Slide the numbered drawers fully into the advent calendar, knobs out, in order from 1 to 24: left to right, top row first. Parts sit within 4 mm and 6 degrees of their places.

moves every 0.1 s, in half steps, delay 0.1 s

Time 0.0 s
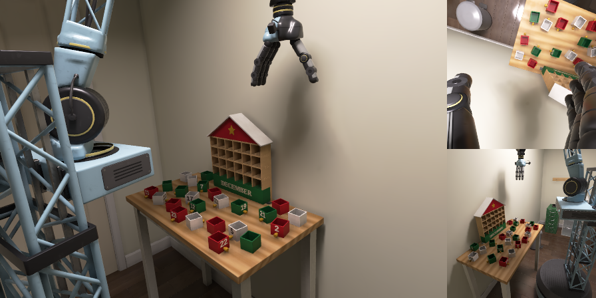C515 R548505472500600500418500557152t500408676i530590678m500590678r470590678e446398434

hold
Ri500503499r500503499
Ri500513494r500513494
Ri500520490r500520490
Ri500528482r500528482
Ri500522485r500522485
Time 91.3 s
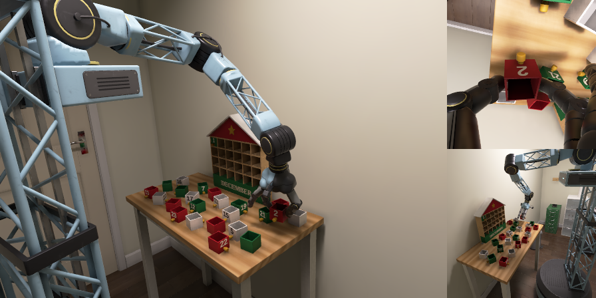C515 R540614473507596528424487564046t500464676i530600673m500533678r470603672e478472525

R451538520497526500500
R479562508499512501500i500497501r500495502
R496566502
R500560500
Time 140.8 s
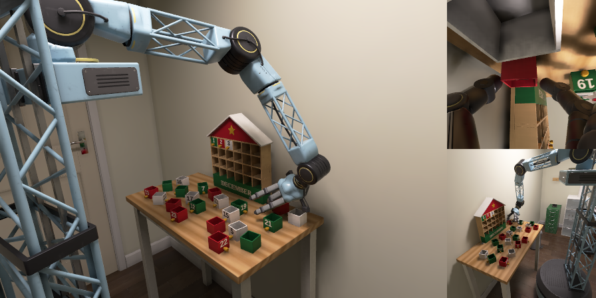C515 R551631512472570565406495466059t500457676i530625657m500540678r470624657e514483485

hold
R500498500
hold
R500488500
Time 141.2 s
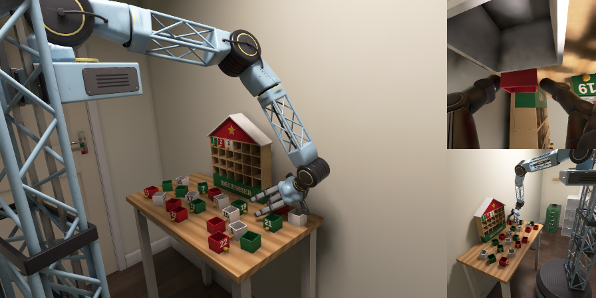C515 R551632512473571565406495466059t500457676i530625657m500540678r470624657e514483485

R500464500
R500440500
R500428500
R503434494
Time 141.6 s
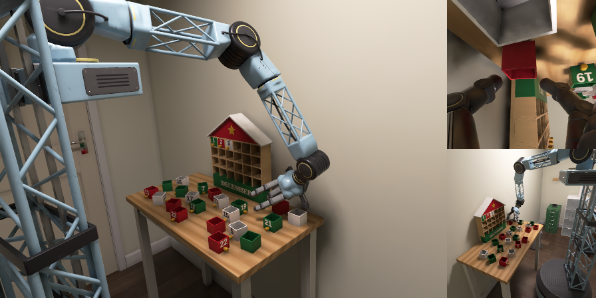C515 R551621512473571566406495467059t500457676i530625657m500540678r470624657e514473488

R508454486
R506476484
R504490490
hold
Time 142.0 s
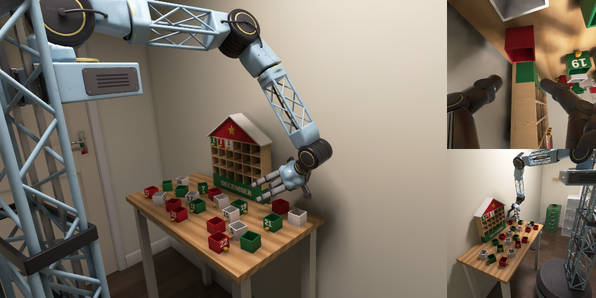C515 R552615509473571565406495467059t500457676i530625657m500540678r470624657e514468488

hold
hold
R497524509
R494548516
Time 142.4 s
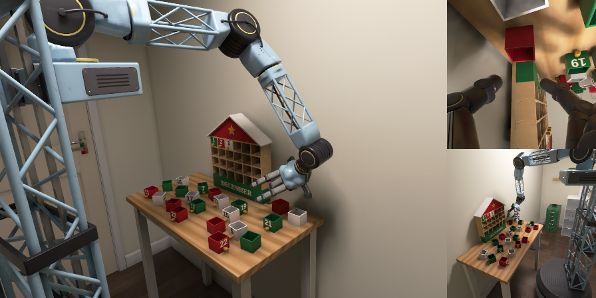C515 R552616510473571565406495466059t500457676i530625657m500540678r470624657e514469488

R492560514
R497556506
R499552501
R500546500500502500500
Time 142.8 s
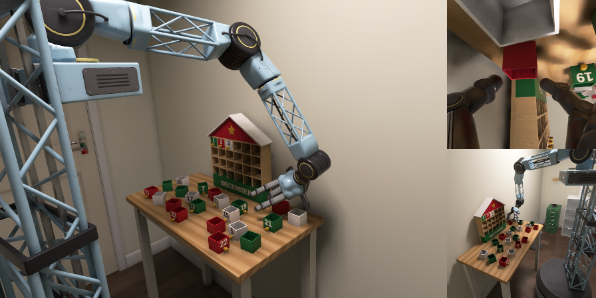C515 R551628512472570565406495466059t500457676i530625657m500540678r470624657e514480486

R500530500
hold
hold
hold
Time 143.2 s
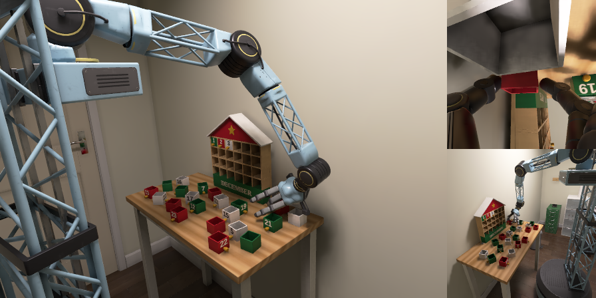C515 R551632511473570566406495467059t500457676i530625657m500540678r470624657e514484485

Rt500502500m500499500
Rt500505500m500496500
hold
Rt500505500m500496500
Rt500505500m500496500
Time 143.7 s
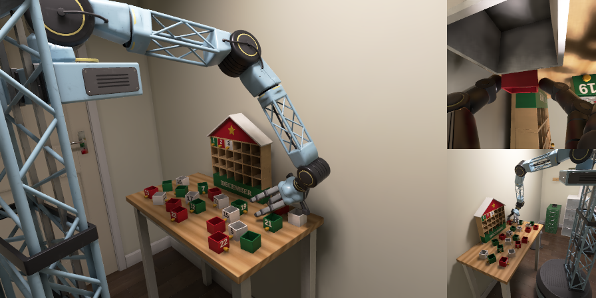C515 R551632512473571566406495467053t500461676i530625657m500537678r470624657e514483485

Rt500505500m500496500
Rt500501500m500499500
Rt500502499i500497503m500496499r500496503
Ri500494505m500495499r500493506
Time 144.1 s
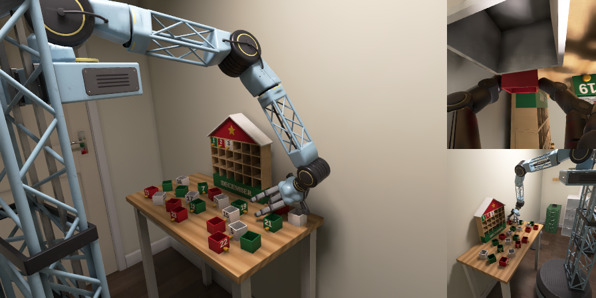C515 R551632512473571566406495467050t500463676i530624657m500536678r470624658e514483485

Rt500503499i500494505m500494499r500493506
Ri500495504r500494505
Rt500503500i500495504r500493505
Ri500494504
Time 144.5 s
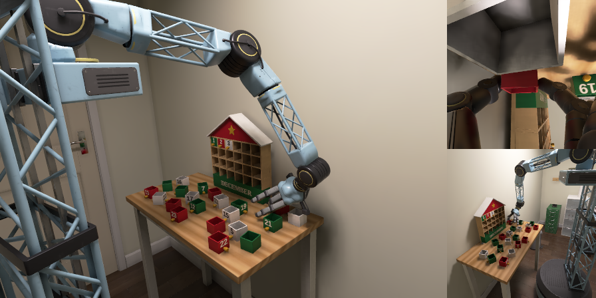C515 R551632512473571566406495467048t500463675i530618663m500535678r470615664e514483485

R500494500t500504500m500494499r500495503
R500470500t500506499i500494504m500491498r500493505
R499442501i500492505r500492505
R494420500t500506499i500492505r500492505
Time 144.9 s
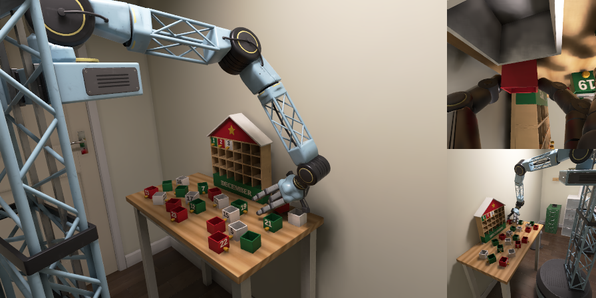C515 R552626512473571566406495467048t500464676i530610668m500535678r470608670e514478487

R484414499500496500500i500492505m500491498r500492505
R453430495500490500500i500492505r500492504
R416454493500484503500i500492504
R385480492500480503500
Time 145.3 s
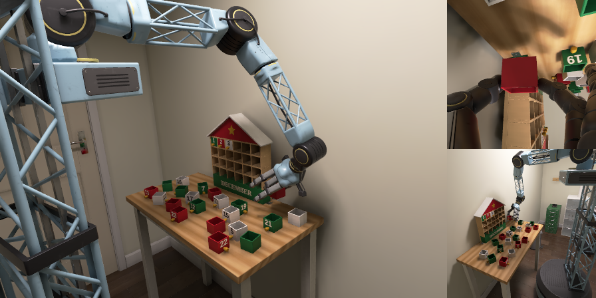C515 R542612511470571564408495462047t500464676i530600674m500535678r470598675e511462493

R375494491500478503500r500497501
R369502488500478503500i500497501
R371502489500478503500
R369504488500478503500
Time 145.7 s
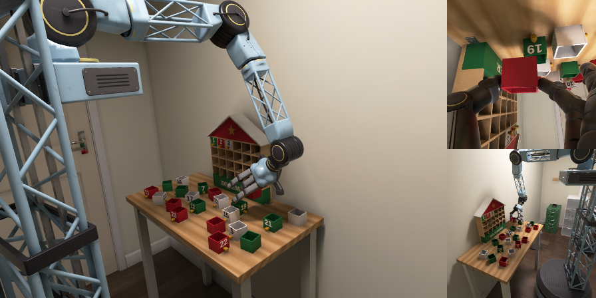C515 R516611509461570559414495450047t500464676i530595676m500535678r470595676e505458501

R368504489499476501500
R368504489499476501500
R371506489501478501500
R382512489500480503500
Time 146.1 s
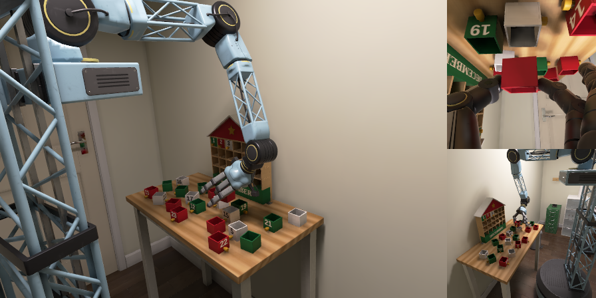C515 R489612506453570553422495437047t500464676i530595676m500535678r470595676e498457509

R395520490500482503500
R426536494499486501500
R455552496499492501500
R482560499500496500500e493562505
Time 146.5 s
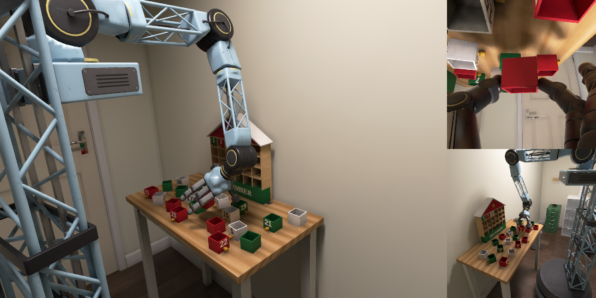C515 R473618505447570548429495430047t500464676i530595676m500535678r470595676e494463513

R496562499500498500500
R500556500
R500550500
R501530499
